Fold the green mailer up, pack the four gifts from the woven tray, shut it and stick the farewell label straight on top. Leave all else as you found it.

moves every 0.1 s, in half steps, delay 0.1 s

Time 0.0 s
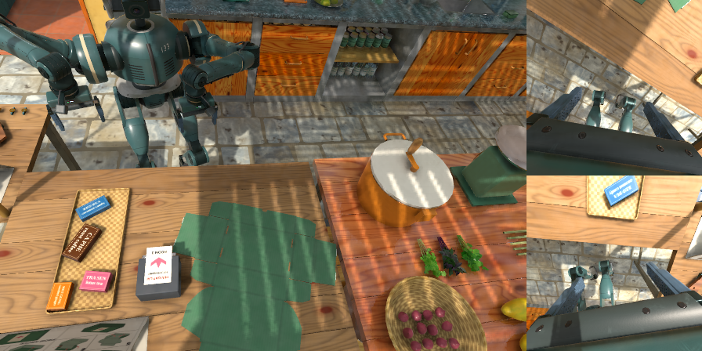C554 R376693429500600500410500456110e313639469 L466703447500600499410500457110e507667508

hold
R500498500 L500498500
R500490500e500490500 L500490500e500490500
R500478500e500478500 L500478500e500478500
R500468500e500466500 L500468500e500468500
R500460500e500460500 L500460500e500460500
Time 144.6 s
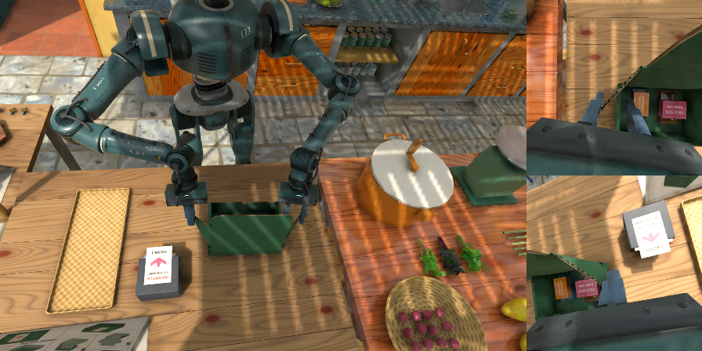C554 R473707353514590459401509488000e393656394 L550707358504591459400506505034e583647446

R527498507502488477500 L485498511500482507500
R531500505502490477500 L483500510499492504490
R529500501502492480500 L484500508
R528498498501492481500 L484500506500500500486
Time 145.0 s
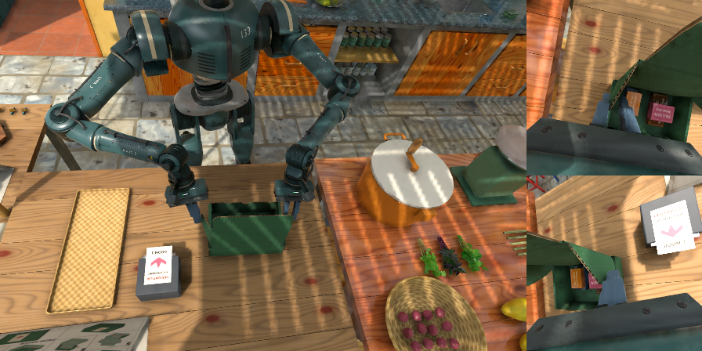C554 R478707355531587462405526480000e389657397 L547706360503591459400500492014e584648446

R526498499502492484500 L486500502
R520500500500494486500 L489500502
R513500499
R503500500500498497500
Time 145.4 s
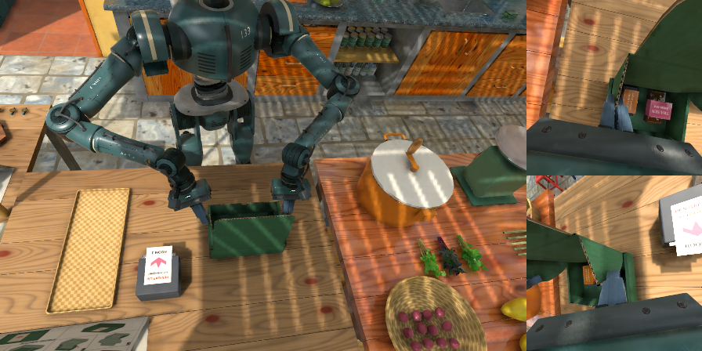C554 R483707354544583465410537476000e388658398 L545706361504591459400500491002e583648446

hold
hold
hold
R502506497503492492500 L496510512487500498500
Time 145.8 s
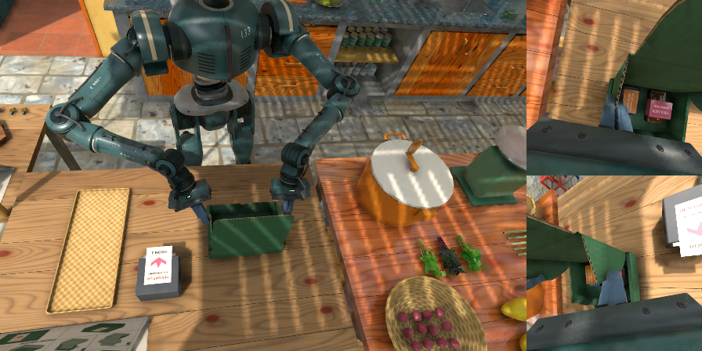C554 R484707354545582465411538475000e388658398 L544706361504591459400500491002e583648446

R502510497503484485500 L495518524471500496500e536512536
R500514507501484481500 L495524531464502496500
R499516522501488481500 L496526529465502497500
R497520528502492480500 L495530528465500497500
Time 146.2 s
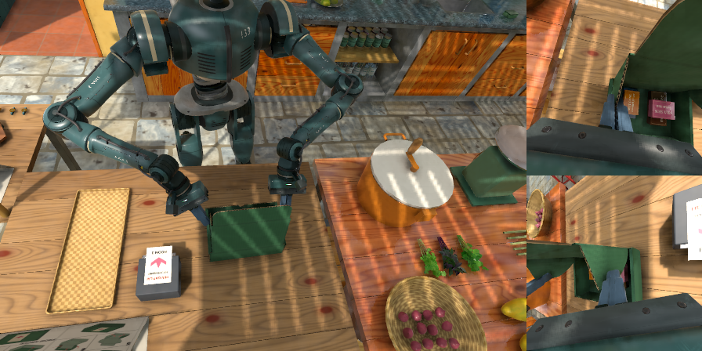C554 R484709355554579470417545468000e385659400 L544709365506582444400502491002e589651452

R499522526502492480500e477498518 L494532525465500497500
R499524526503492482500 L495534524468502497500
R498524523502492484500 L496536522468502497500
R496528522 L496540519467500498500
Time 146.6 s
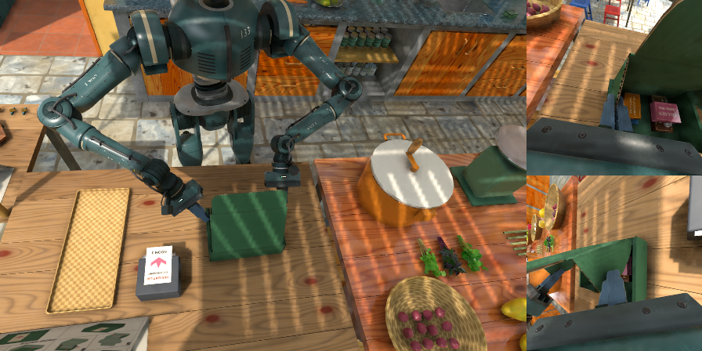C554 R484713360566571475426557464000e380659404 L543714370509563423400503490002e593661460

R494524518500498497540 L496538517470500498500
R482496512498494503540 L497528510483502500500
R466468503495486511540
R466456496490480517540
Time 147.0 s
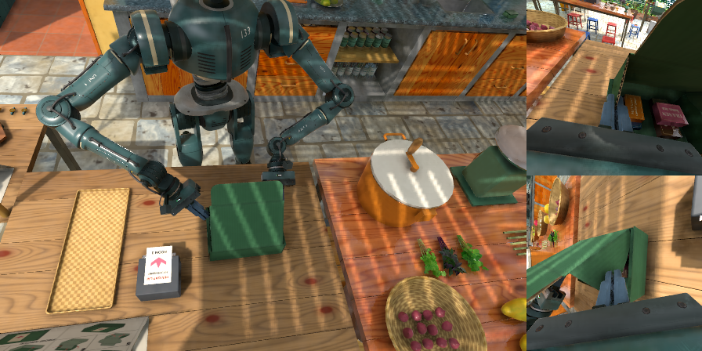C554 R482717364570568478429559461007e378659407 L542719373511544411401503490002e591672468

R478460496486476522540
R489462495485474524537
R493462493485474524500
R496462492486474522500
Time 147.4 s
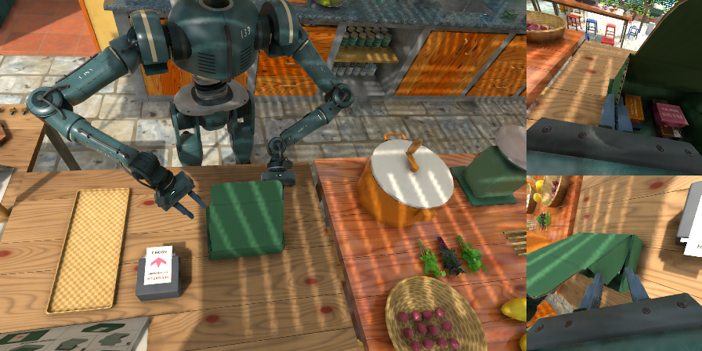C554 R476708364562576482430544444043e376653406 L542720373510544411401503490002e591673468

R497462493488474523500
R497462493487474525500
R497462493485472524500
R496462495485472524500
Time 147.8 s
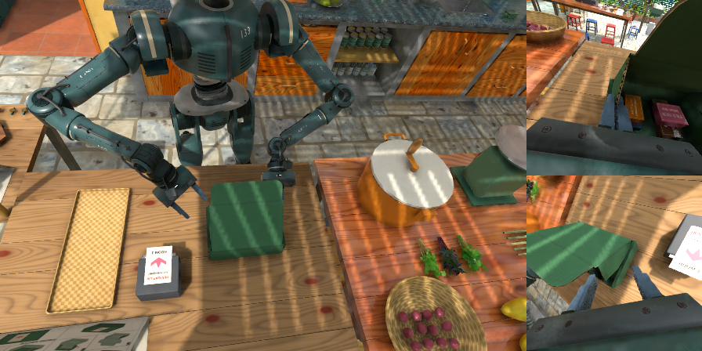C554 R475699362551585485436526427062e379650402 L542720373510544411401503490002e591673468

R496462495485474524500
R497462493485474524500
R499464494485474524500
R505464493486474522500
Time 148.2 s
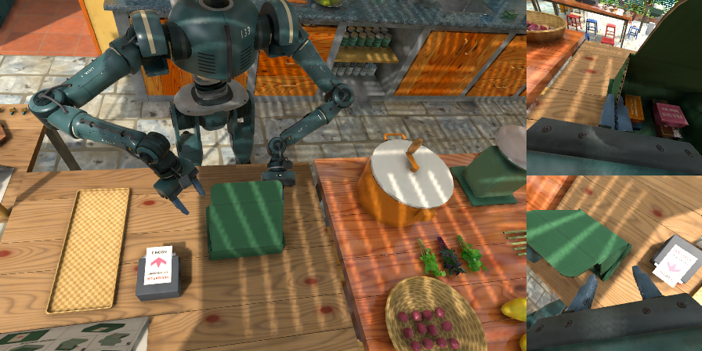C554 R474691361539591484450506414062e384647398 L542720373510544411401503490002e591673468

R512466494486474522500
R522476496485474524500
R533488499485474524500e551482470
R539496501485474524500 Le501494496
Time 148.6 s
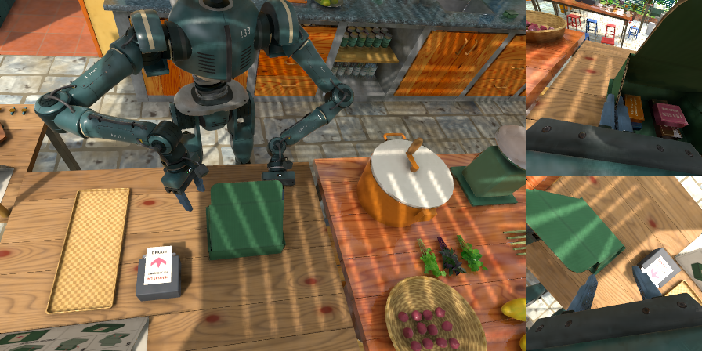C554 R477684360526594480468490406062e391644393 L542720373510544411401503490002e591673468

R539500501485474524500
R539504504485474524500
R540504502485474524500
R540502502485474524500
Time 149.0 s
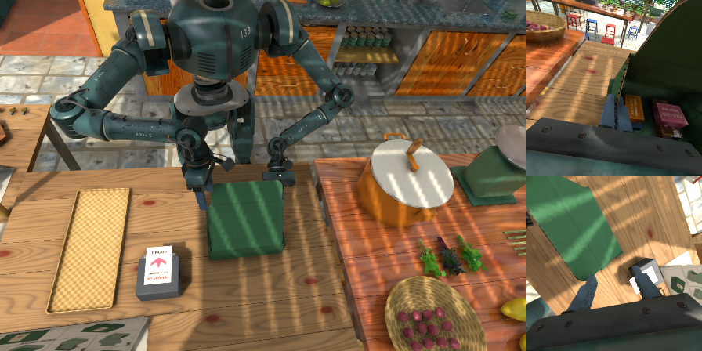C554 R485684361514596474490475404062e404641387 L542720373510544411401503490002e592672468

R543502501486474522500
R562506503490482515500
R578506504495492507500
R556504504499498502500
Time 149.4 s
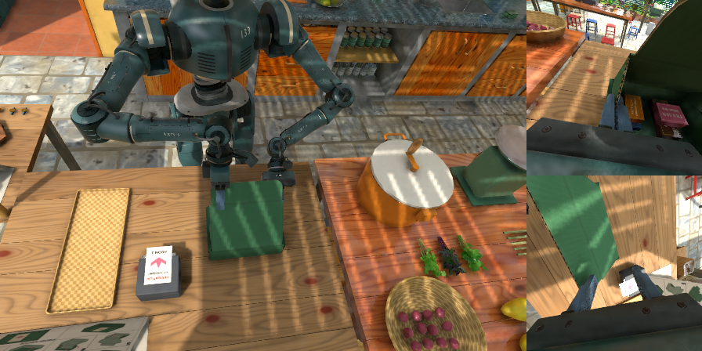C554 R495685361505594467511466406062e418639383 L542720373510544411401503490002e592672468

hold
hold
hold
R501512513500498500500
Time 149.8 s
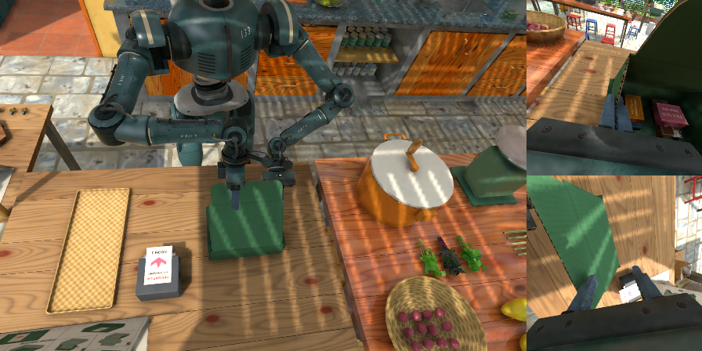C554 R502685362504594466512466407062e425640383 L542720373510544411401503490002e592672468

R500524524500496500500
R498528530
R496530529
R496540526
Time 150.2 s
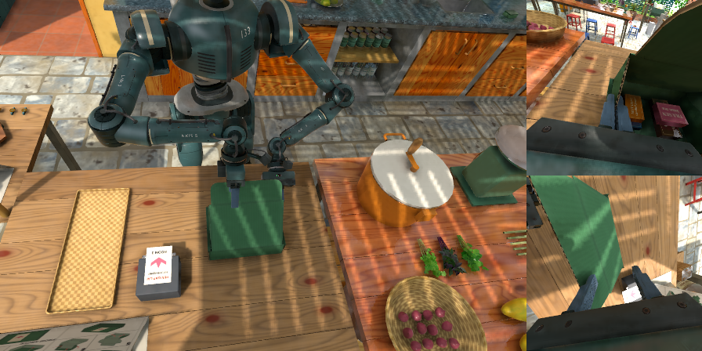C554 R502688366505594466513466407062e425642383 L542720373510544411401503490003e592672468

R496550519502500501496
R497560510
R498562499500500500488e500520503
R498556489e500518503
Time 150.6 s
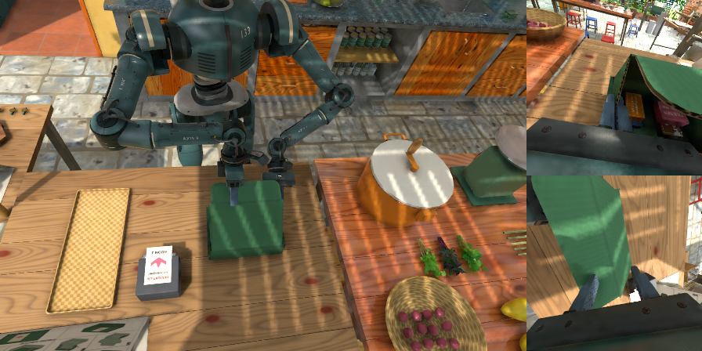C554 R502697370505594467513466407058e424646383 L542721373510545411401503490002e592672468

R497558480497502500494 L497496500502502501500
R500544480
R500530483499500502495
R499522484499500502500
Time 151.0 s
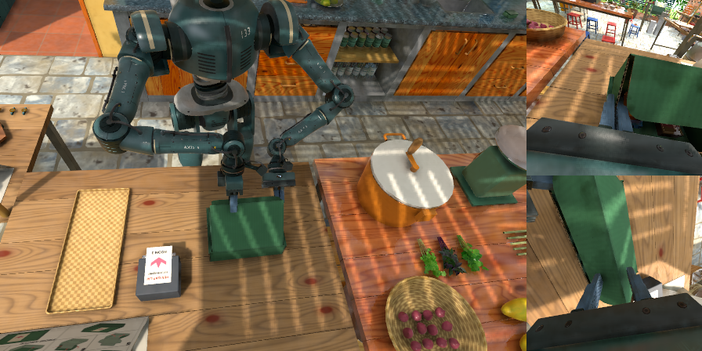C554 R502706368505594467513466407044e424649384 L543721373511545411401504490002e591672468

R499518484 L497498500499502502514
R499512487
hold
L497500500
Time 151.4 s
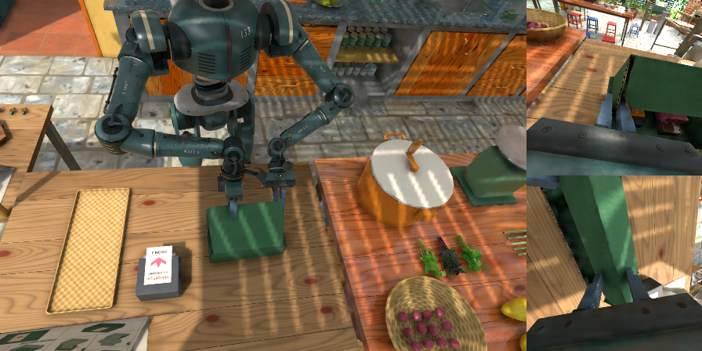C554 R502708366504594467514466407040e425650384 L543721373511545411401503490013e592672468

L501506506502500501500
L498512530510498503500
L496518554518498503500
L506516551515498503500e517488517
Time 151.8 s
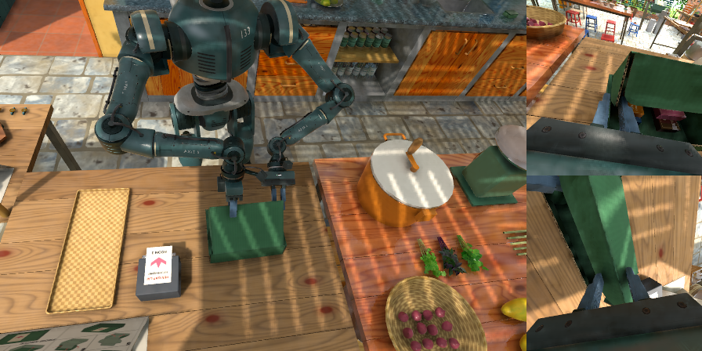C554 R502708366504594466514466407040e425650384 L542721376510547412401502490016e592672469

L523508534513496502500e520480517
L548498519517496504500e529466521
L570492518521496505500e538452530
L583490518524496505500e540444534
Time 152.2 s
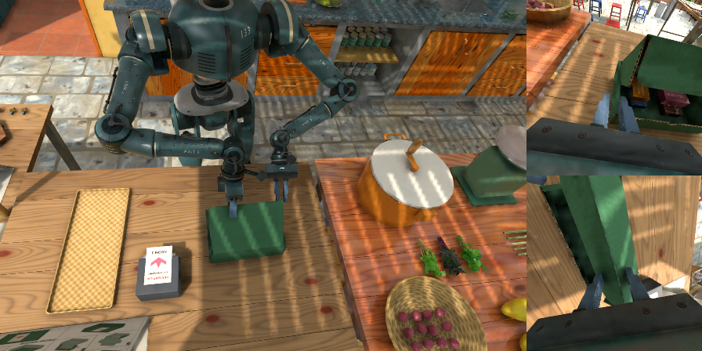C554 R502708366504594466514466407040e425650384 L546723384510557419401501488016e597668473

L577490516524496505500e534448532
L549494511515498503500e520466520
hold
hold
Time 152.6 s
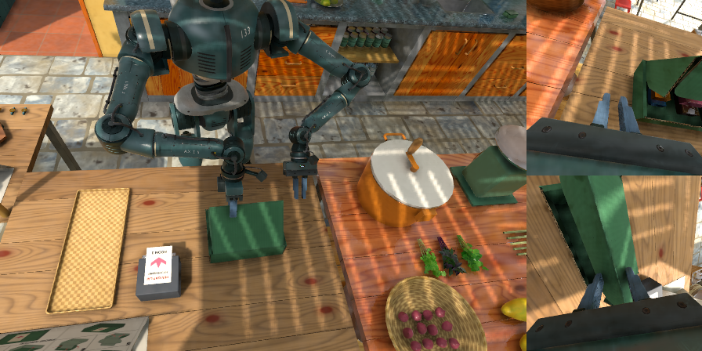C554 R502708366504594466514466407040e425650384 L561721388510569428401500486016e604658479

hold
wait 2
L500502497
hold
hold
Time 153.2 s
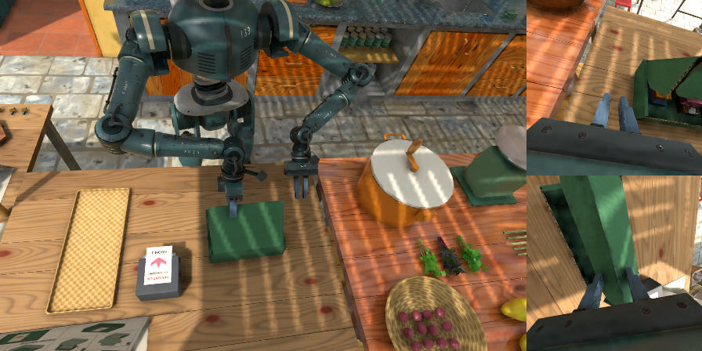C554 R502708366504594466514466407040e425650384 L562721388510569428401500486016e604658479

hold
R501508496498496499490
R501510496494494498490
R498520506490494497490
R496532519485498497492
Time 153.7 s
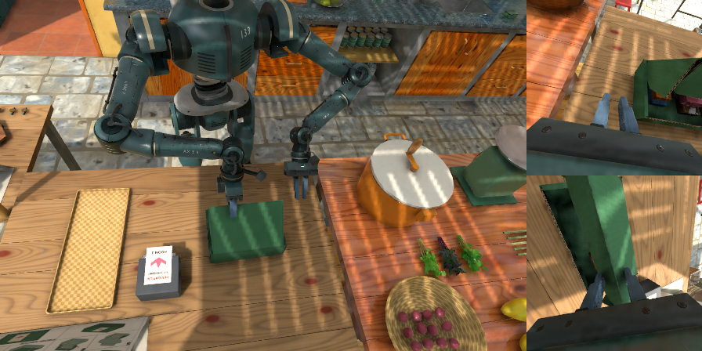C554 R502709365506593464516464408032e424650384 L561721387510569428401500486016e604658479

R495540524482500497500
R495544524481500499500
R495546521482500497490
R496546519482500497490
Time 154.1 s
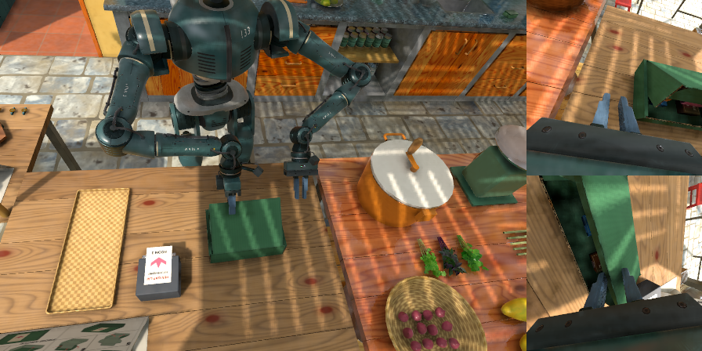C554 R501715370508588453516452414027e424655385 L561721387510569428401500486016e604658479

R496542517484500498506
R499526509491500499500
R499510502498500499497
hold
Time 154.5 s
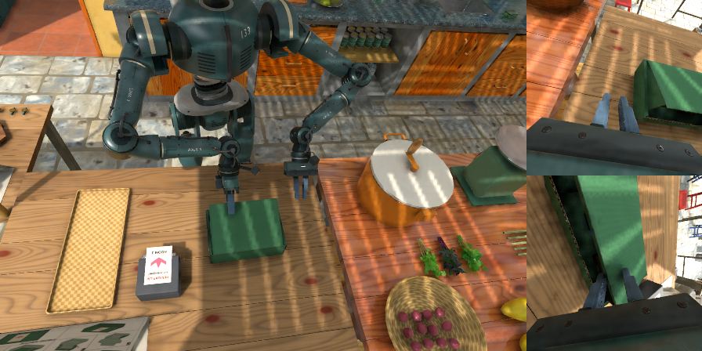C554 R501722373510582443514442420029e424660387 L562721387510569428401500486016e604658479

hold
R500500500500500500500
hold
hold
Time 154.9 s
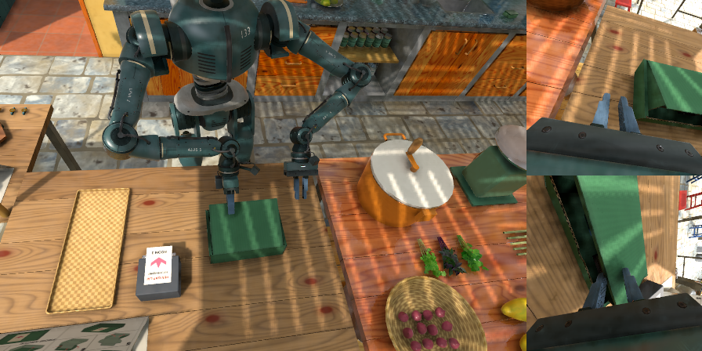C554 R501723373510582443514442420029e424660387 L562721387510569428401500486016e604658479

hold
hold
R499510502497498500500
R498518506497498500513
R497522510510500503500
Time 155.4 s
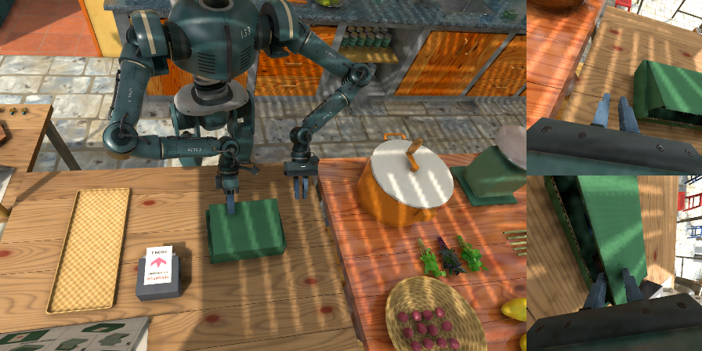C554 R501724373511581442515441421028e424661387 L562721387510569428401500486016e604658479

R497518515524500505526
R496512517533500506500
R496510519537500507513
R496512517537500507500
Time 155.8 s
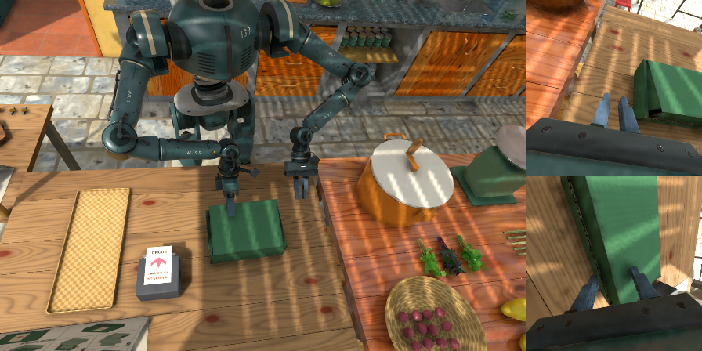C554 R500726377508590457516456412061e424661387 L562721387510569428401500486016e604658479

R497516515533500506500
R497522510522500504500
R500528507510500503500
R499530504504500501500
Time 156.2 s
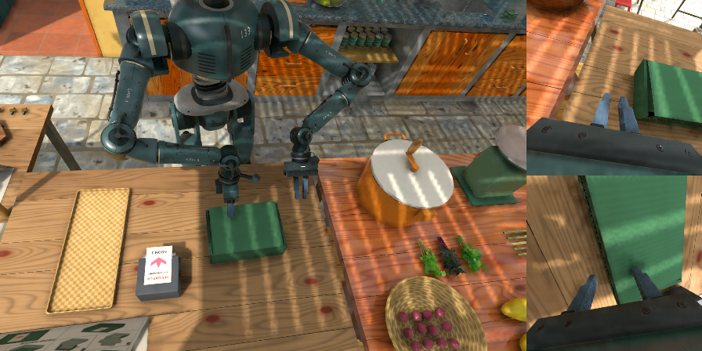C554 R499730379505597475518475405062e423661387 L562721387510569428401500486016e604658479

R500526503
R499514502
R500500500502500501460
R498474499502500501460
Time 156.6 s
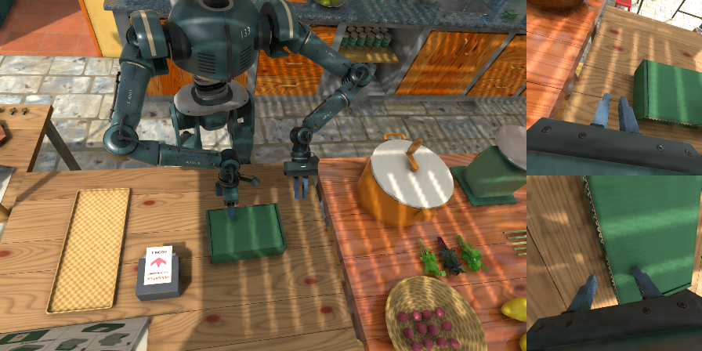C554 R500734380505597476518476405062e424664388 L562721387510569428401500486016e604658479

R499446494500500500460e495468489
R496434478500500500460
R492438463500500500460
R487444449500500500467
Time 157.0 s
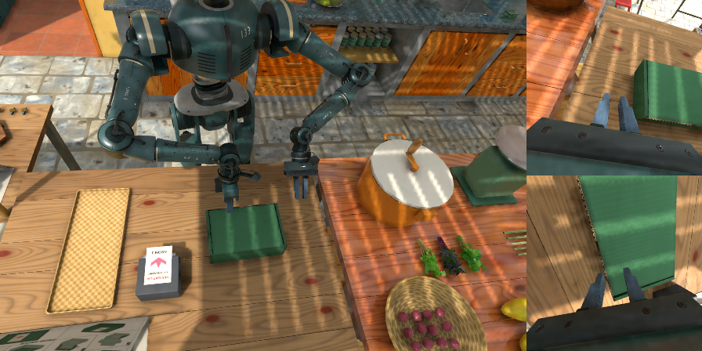C554 R499723377504597477518476405028e423658386 L562721387510569428401500486016e604658479

R487446439
R487448436
R487452439
R491470461
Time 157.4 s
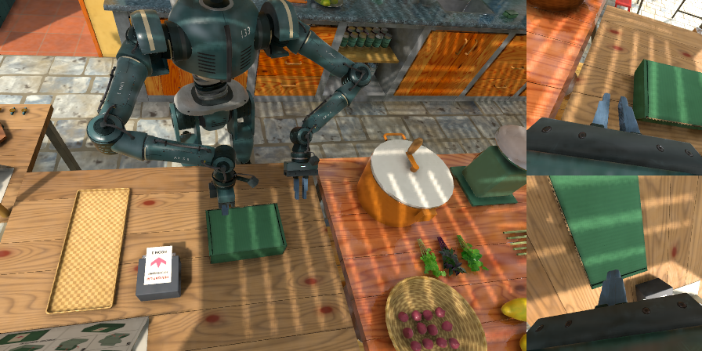C554 R496712364505597477518476405000e419652385 L562721387510569428401500486016e604658479

hold
hold
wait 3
R502502501
hold
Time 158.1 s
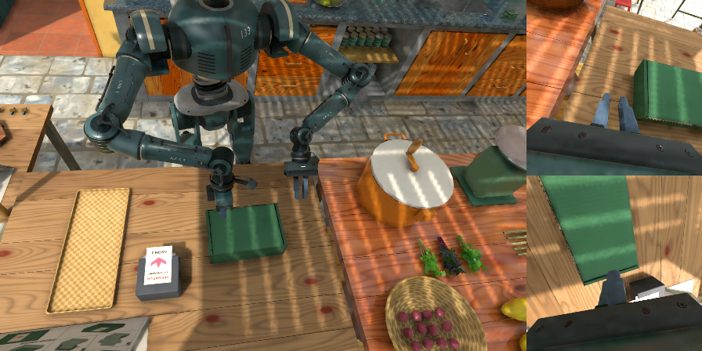C554 R495710361504597476518476405000e419650385 L562721387510569428401500486016e604658479

hold
hold
R472504495484502498536
R445510490469502495500
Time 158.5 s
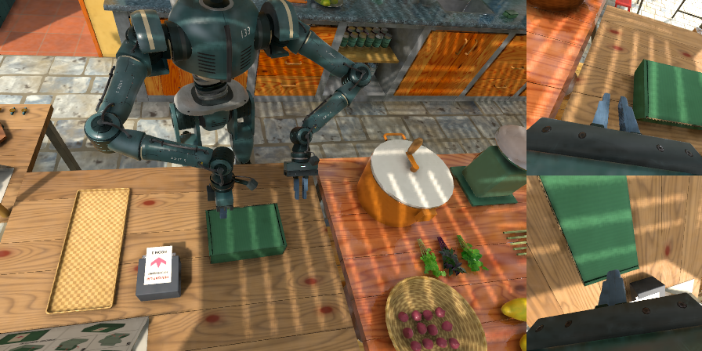C554 R495710361505597475518475405000e419650385 L562721387510569428401500486016e604658479

R431514490463502493500
R433512491463502493500
R435512491465502494500
R435512491464500496500e437506526
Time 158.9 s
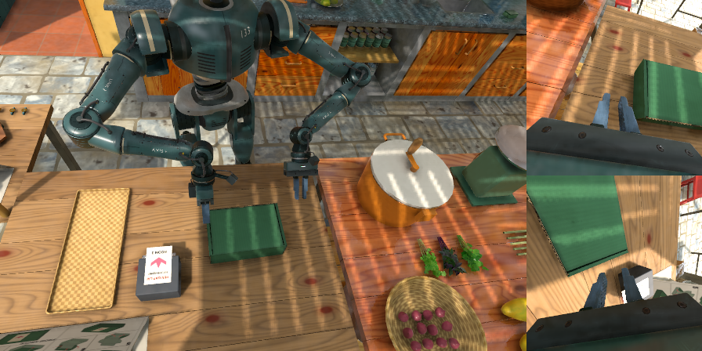C554 R481712359508586450515450415032e404651388 L561721387510569428401500486016e604658479

R434512489462500495500e437504529
R434512489463502493500
R435512488463502493500
R435512488462502495500
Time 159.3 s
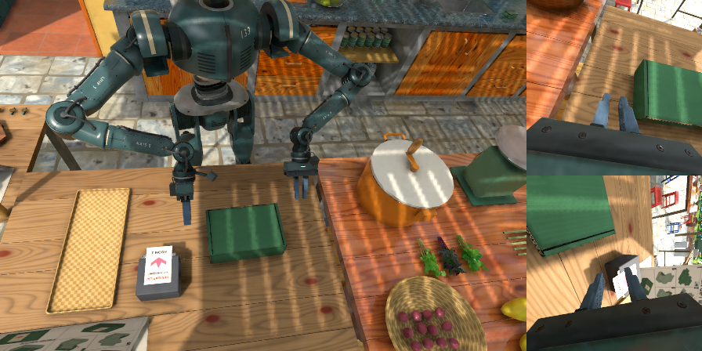C554 R467715357511569429511428431036e391653395 L562721387510569428401500486016e604658479

R434512489462500495500
R435512491463500493500
R434512489463502493500
R438510490465502494500
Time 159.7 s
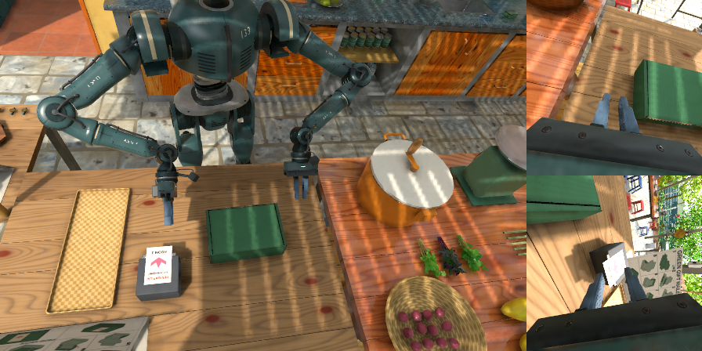C554 R453718355513547413507412454036e380656403 L562721387510569428401500486016e604658479

R462506495477500498500
hold
hold
hold
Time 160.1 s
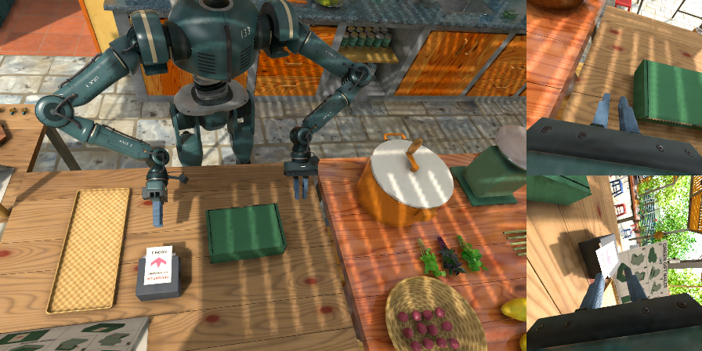C554 R446719354513534407505406466036e377658407 L562721387510569428401500486016e604658479

hold
hold
R501520488488500499500
R502542480478500496500e535538486
R504552478474500496500
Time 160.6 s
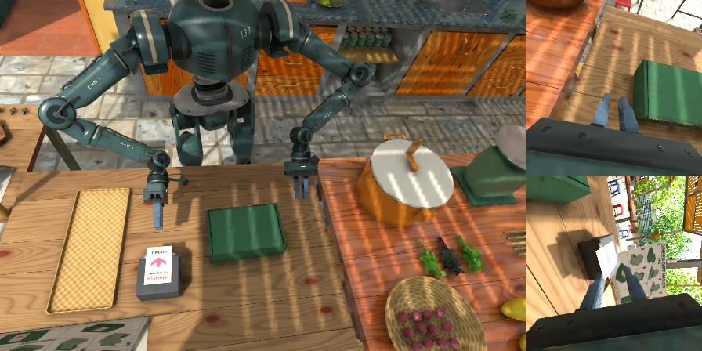C554 R446721352513529405504404471036e378659407 L562721387510569428401500486016e604658479

R506546477474500496500
R506536475475500497500
R505522469480500498500
R505510459488500499500
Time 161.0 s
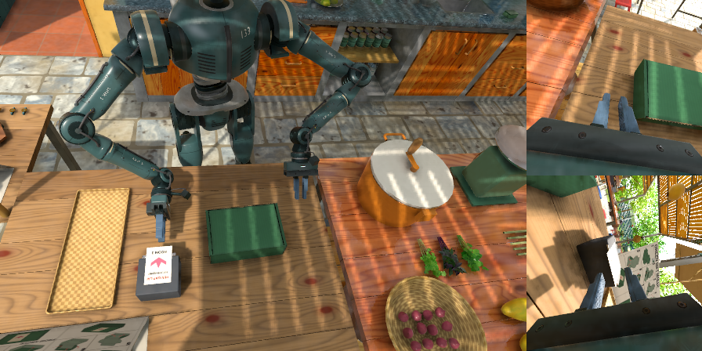C554 R447730347514510401502401490036e387670404 L561721387510569428401500486016e604658479

R505504455
R505500469
hold
hold
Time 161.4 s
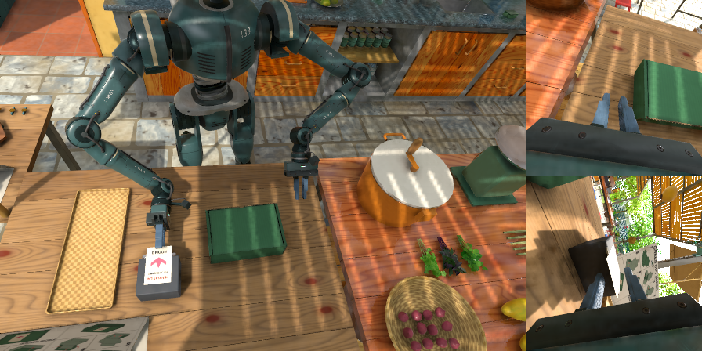C554 R448731339514507401501400493036e391672403 L562721387510569428401500486016e604658479

hold
hold
R498500499500500500464
hold
hold
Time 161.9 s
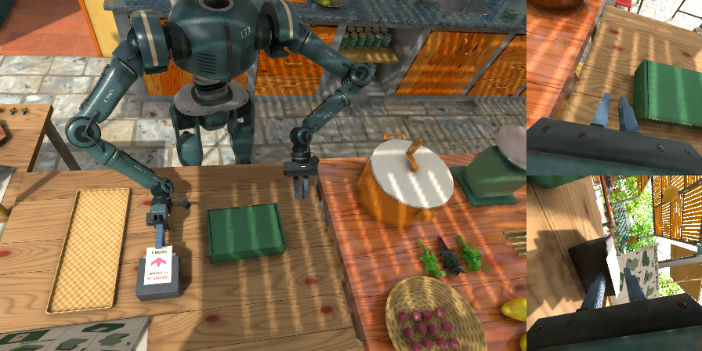C554 R448731339514507401501400493029e391672403 L562721387510569428401500486016e604658479

hold
hold
hold
hold
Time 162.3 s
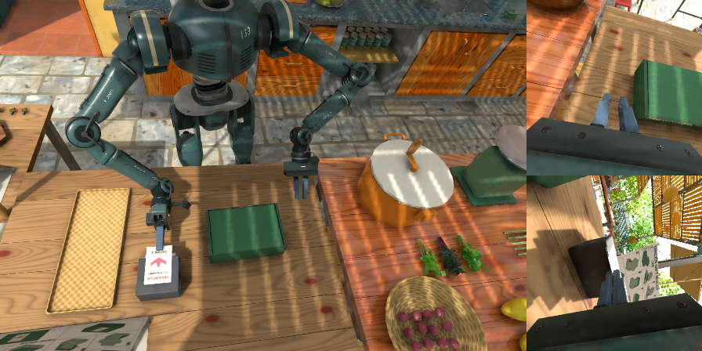C554 R448731339514507401501400493000e391672403 L562721387510569428401500486016e604658479

hold
R500494503
R501486506
R499464512
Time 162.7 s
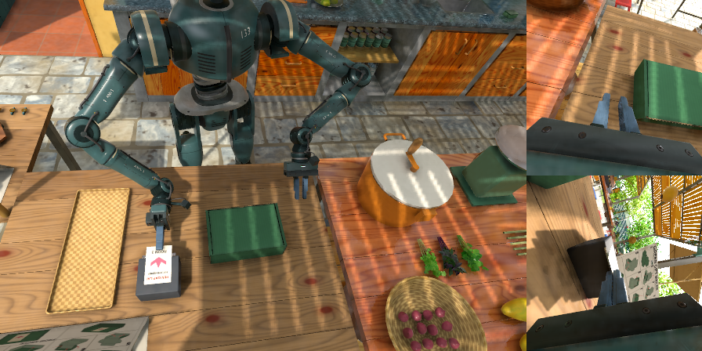C554 R448730339514507401501400493000e391672403 L562721387510569428401500486016e604658479

R497434518e467462501
R505424523e468458499
R519438526500498500500e481472499
R539460528e505496493
